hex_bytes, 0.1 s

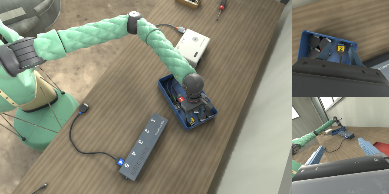R -524 766 -98, 87 7 48, 47 12 -87, 110. L 253 942 312, 21 90 -39, -88 0 -47, 56. Camera 1014, 2 92 40, 100 -2 0

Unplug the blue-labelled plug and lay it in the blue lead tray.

80080080080080080000085D87473781C7E97AF7E2
